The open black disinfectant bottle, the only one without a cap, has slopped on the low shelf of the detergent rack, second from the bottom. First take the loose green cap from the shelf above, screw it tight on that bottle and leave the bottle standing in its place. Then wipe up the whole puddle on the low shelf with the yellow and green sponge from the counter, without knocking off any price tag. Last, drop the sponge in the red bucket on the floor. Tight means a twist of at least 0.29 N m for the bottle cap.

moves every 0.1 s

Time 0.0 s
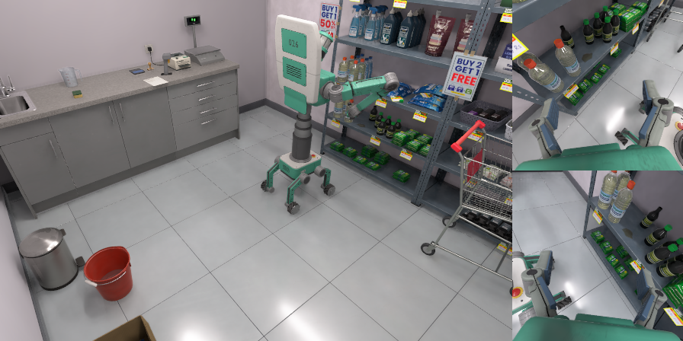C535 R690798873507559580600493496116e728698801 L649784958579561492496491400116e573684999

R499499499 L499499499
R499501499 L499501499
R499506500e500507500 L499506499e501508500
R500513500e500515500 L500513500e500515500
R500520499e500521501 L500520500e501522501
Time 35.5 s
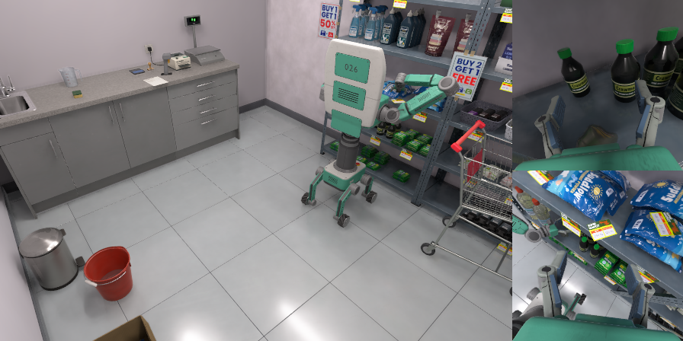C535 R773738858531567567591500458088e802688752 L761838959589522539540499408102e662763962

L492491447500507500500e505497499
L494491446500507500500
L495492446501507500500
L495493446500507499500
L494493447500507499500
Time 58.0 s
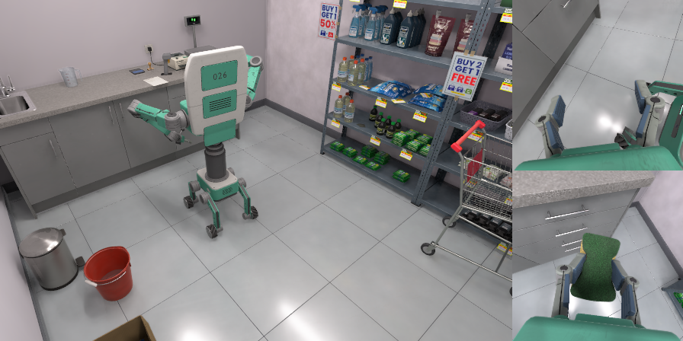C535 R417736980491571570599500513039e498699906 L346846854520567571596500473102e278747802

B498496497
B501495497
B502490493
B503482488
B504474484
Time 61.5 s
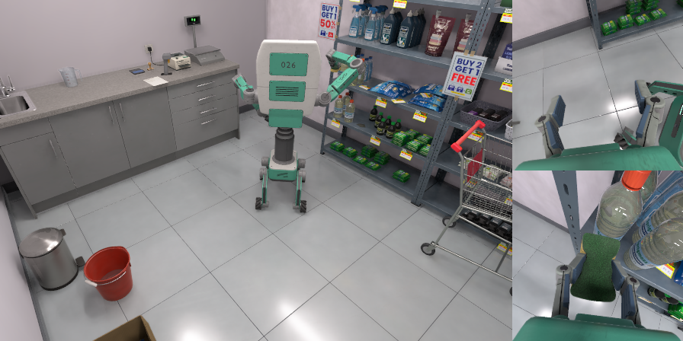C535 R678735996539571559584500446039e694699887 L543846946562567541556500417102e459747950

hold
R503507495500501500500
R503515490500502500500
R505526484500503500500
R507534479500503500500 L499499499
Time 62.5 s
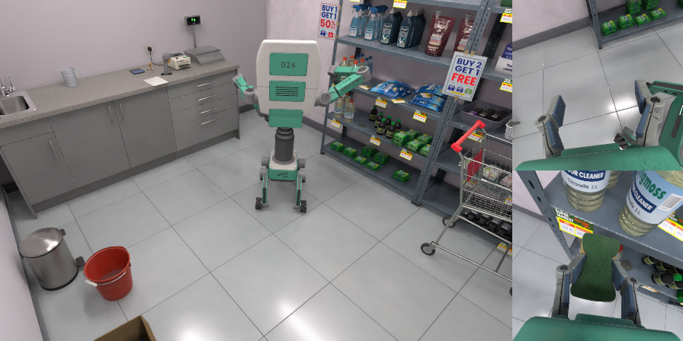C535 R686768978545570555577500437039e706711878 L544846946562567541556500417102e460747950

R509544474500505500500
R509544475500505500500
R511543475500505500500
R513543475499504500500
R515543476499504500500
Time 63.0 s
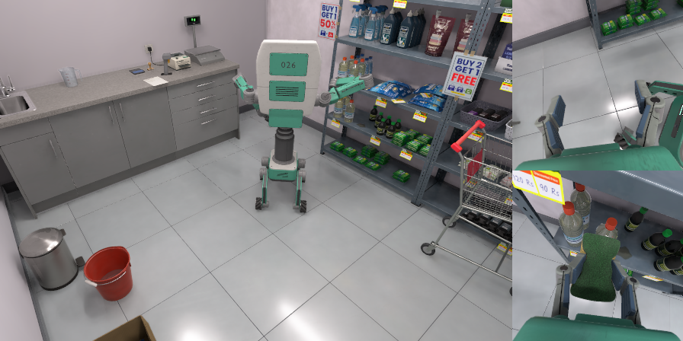C535 R693793965549571551572500431039e712723873 L544846946562567541556500417102e460747950

R517542477500504500500
R519542478500503500500
R521541478500503500500
R524540479500503500500
R525539480500503500500
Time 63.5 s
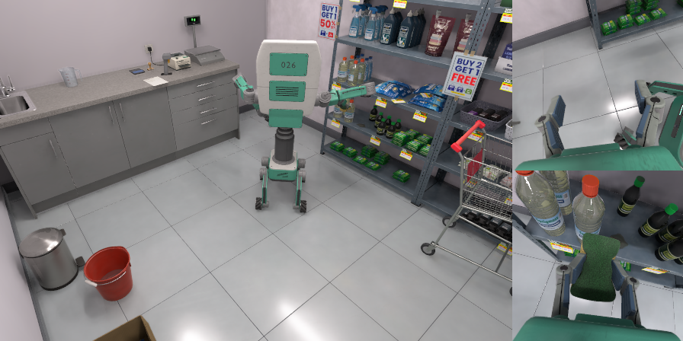C535 R704816954552571548567500426039e717736866 L544846946562567541556500417102e460747950

R526539480500503500500
R527539480
R527538480500502500500
R526536482500503500500
R524533483
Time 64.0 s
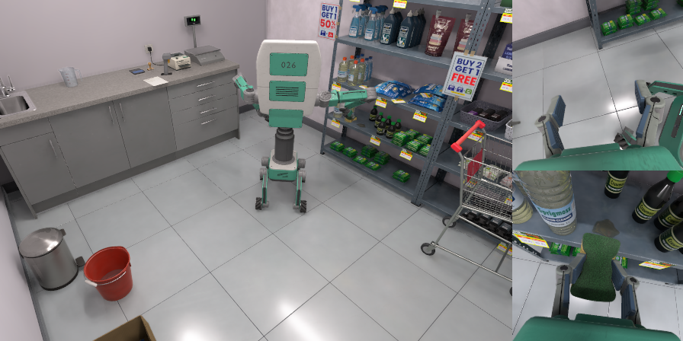C535 R719837944554571545564500423039e719745860 L544846946562567541556500417102e460747950

R519526486500501499500
R513517490500501500500
R505507496500501500500
R501500498
hold
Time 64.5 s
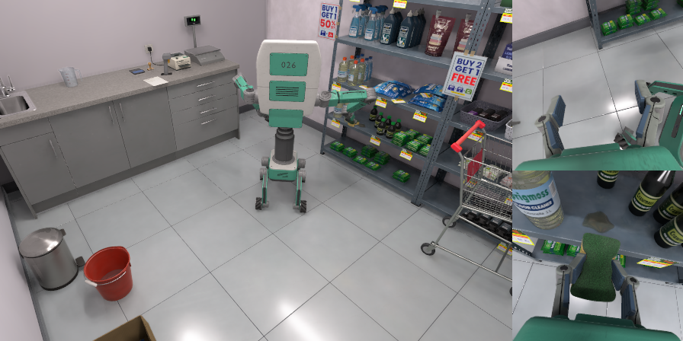C535 R724844941555571544563500422039e719747860 L544846946562567541556500417102e460747950

hold
R504500507
R511502515
R519505526
R525507533
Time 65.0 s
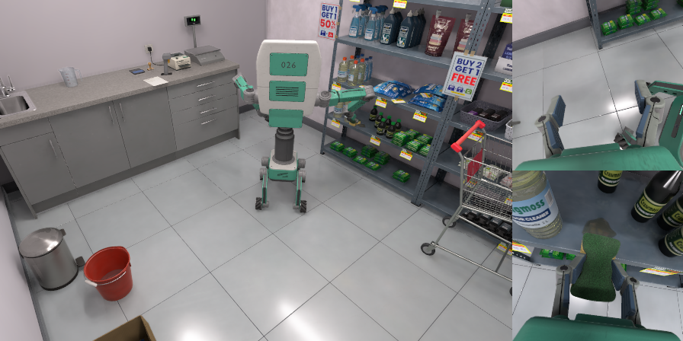C535 R730847949555571544563500422039e717745868 L544846946562567541556500417102e460747950

R528508539
R530508540
R529508539
R527509536
R520511527
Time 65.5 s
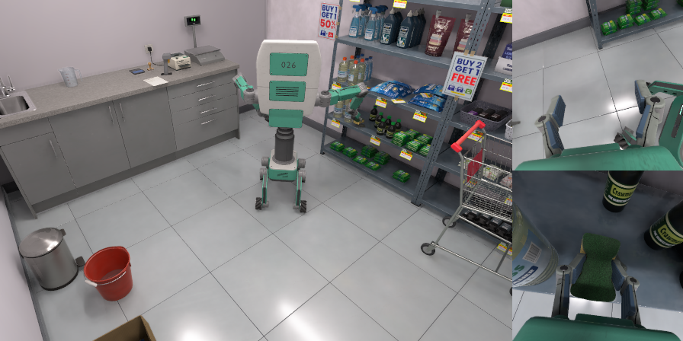C535 R746853969555571544563500422039e709748890 L544846946562567541556500417102e460747950

R513513518
R508515512
R505515509
R507512502
R510507494
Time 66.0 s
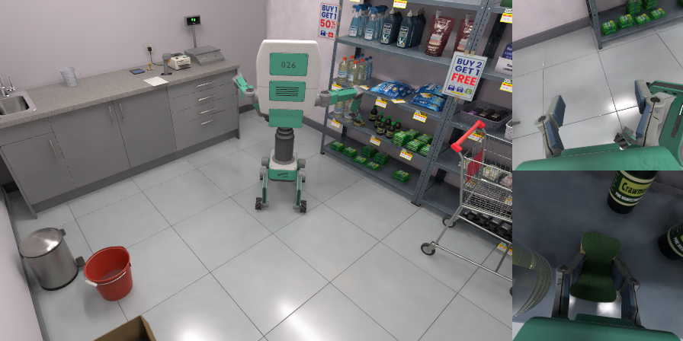C535 R750861974555571544563500422039e704756899 L543846946562567541556500417102e460747950

R512503486
R515501482
R515501479
R515500479
R515500479
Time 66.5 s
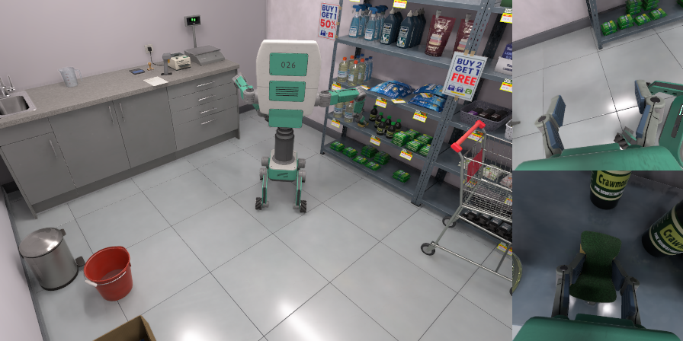C535 R757861966555571545563500422039e707757892 L543846946562567541556500417102e460747950

R515500479
R512500480
R507500481
R500500484
R493500488
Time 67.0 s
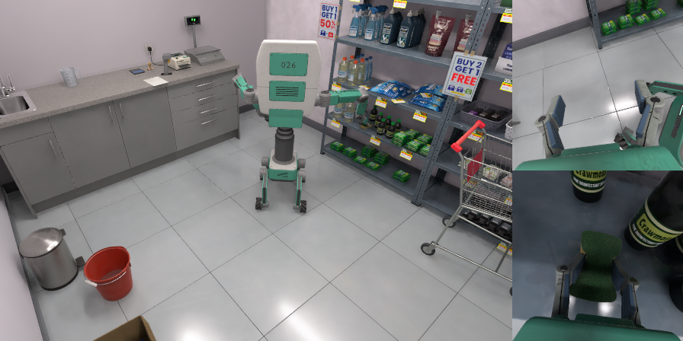C535 R761861958555571545563500422039e711756885 L544846946562567541556500417102e460747950

R488500494
R486499500
R485499507
R484500513
R483500517
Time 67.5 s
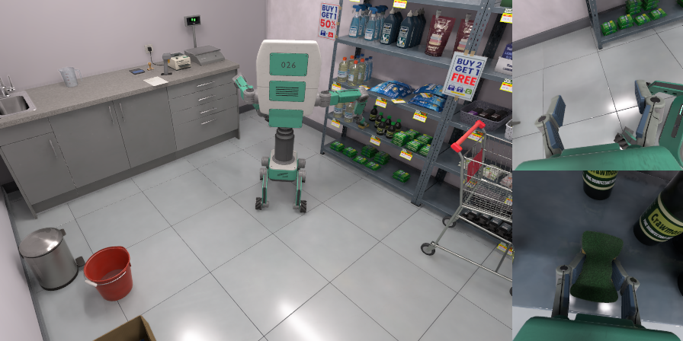C535 R754862961555571544563500422039e711756886 L544846946562567541556500417102e460747950

R483499518
R484499518
R484499517
R484498517
R485496515
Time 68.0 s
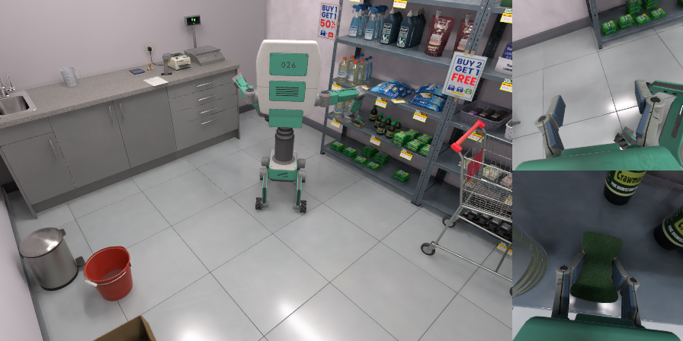C535 R747861970555571544563500422039e707756894 L544846946562567541556500417102e460747950

R490487510
R494477502
R494472492
R488475484
R480481473e512485475
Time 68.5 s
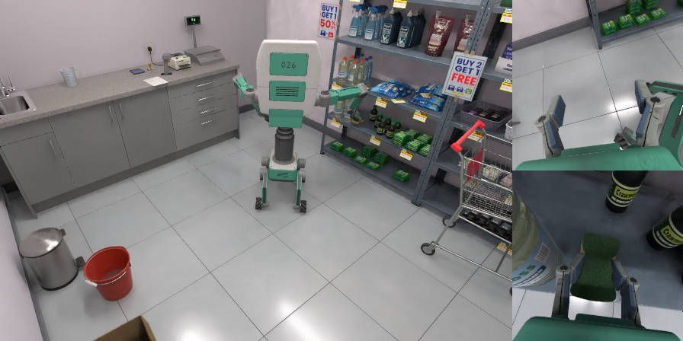C535 R742851968555571544563500422039e710749889 L544846946562567541556500417102e460747950

R472486464e514490468
R468488459e514494464
R468489457e513498462
R469488459
R471489462
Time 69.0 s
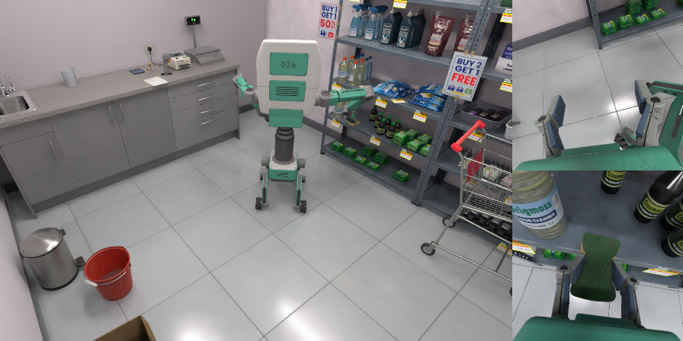C535 R725845946555571545563500422039e717746869 L544846946562567541556500417102e460747950

R477492470
R485494479
R492496489
hold
hold
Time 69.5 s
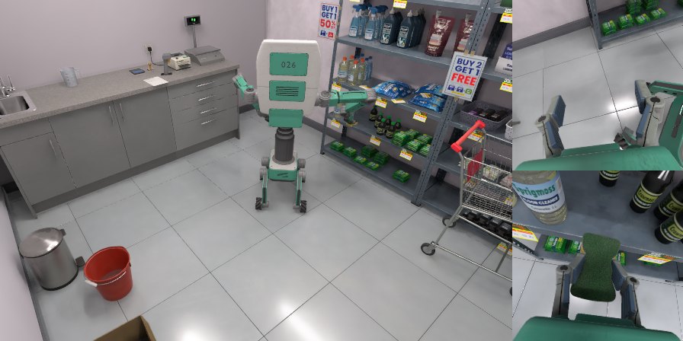C535 R720844939555571544563500422039e719748859 L544846946562567541556500417102e460747950

hold
hold
hold
B498501496
B494502490
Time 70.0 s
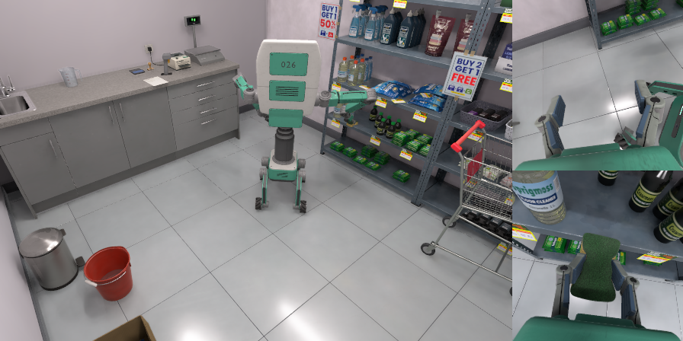C535 R720844937555571544562500422039e719748859 L544847946562567541555500416102e460747950

B489503482
L499498499 B484503475
B480504467
B475505460
B471506453
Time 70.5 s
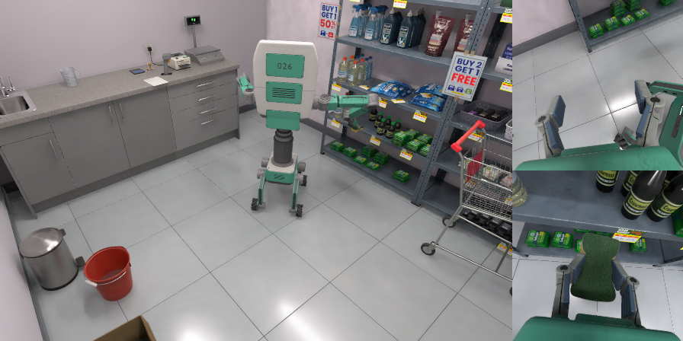C535 R726844908560571537553500415039e716748833 L552846937566567533545500411102e468747951

B468507447
B465509441
B461510436
B458510432
B455511427
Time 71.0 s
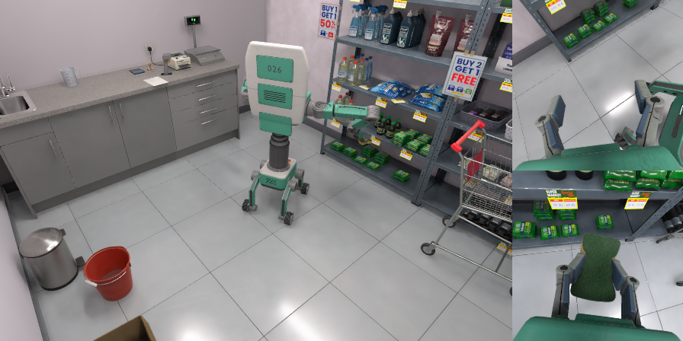C535 R726844848567571522532500405039e700748780 L564846916572567517523500403102e484747949

B453512423
B452512419
B451513418
B450513416
B449513415
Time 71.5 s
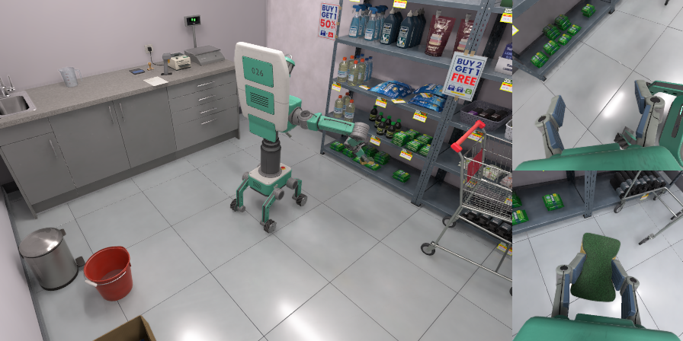C535 R707844772571571501502500400039e662748716 L572846886574567494493500400102e506747942

B449513415
R499498500 B448514415
B449514416
B451513418
B452512420
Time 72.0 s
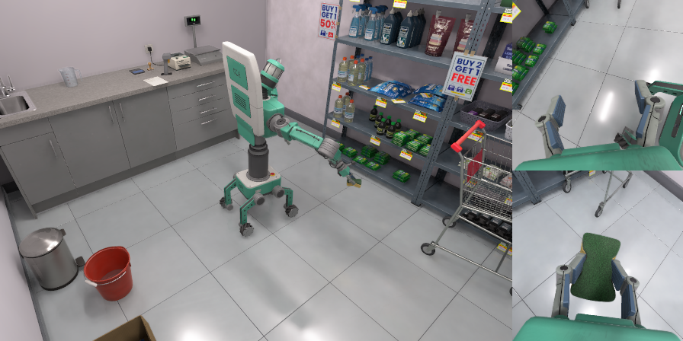C535 R663844704568571480471500404039e603748664 L571846854569567472462500407102e525747927

B454512423
B456511427
B458510431
B461509436
B465509441
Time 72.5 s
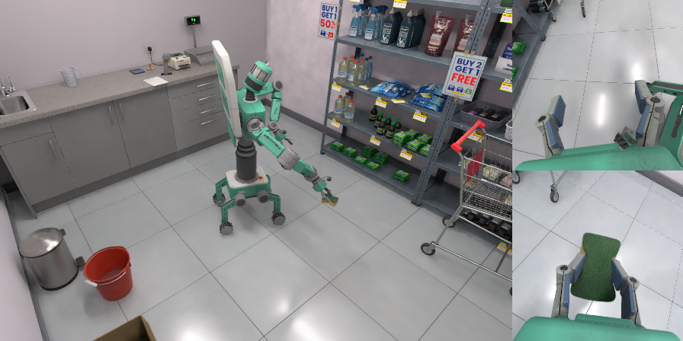C535 R613844660560571463447500415039e542748636 L562846829559567455440500420102e537747911

B468508447
B471507453
B476505460
B481504467
B484503474
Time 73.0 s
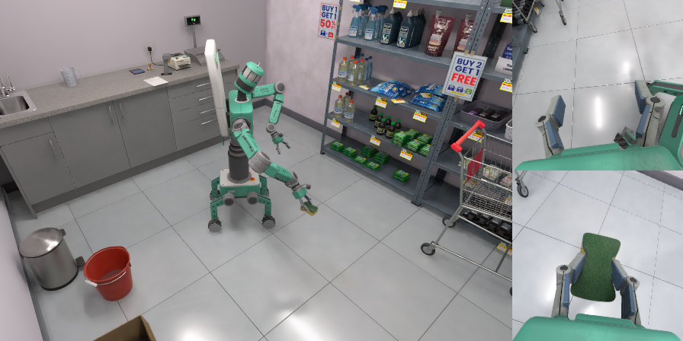C535 R578844641554571454435500424039e502748627 L554846815552567447428500430102e542747899

B488502481
B493501489
B498500495
B499497495
B498493489
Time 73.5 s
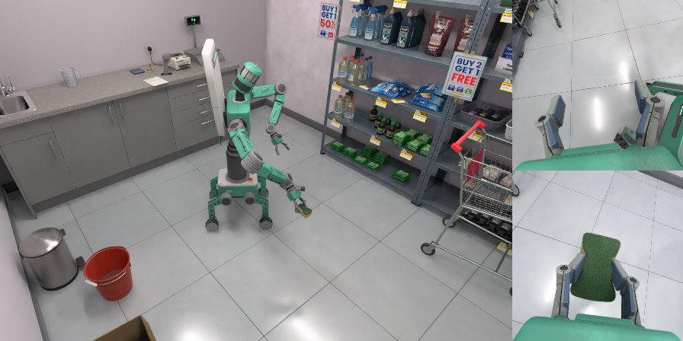C535 R570844636552571452432500427039e492748626 L552847811550567444426500433102e544747895

B495488481
B493484473
B491479466
B489476458
B488472452
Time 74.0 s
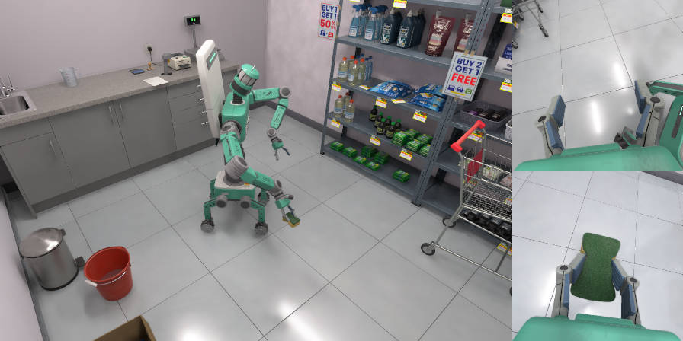C535 R546844613545571446423500436039e470748614 L550846789542567439418500443102e551747876

B486469446
B484465440
B482462434
B481460430
B479458426
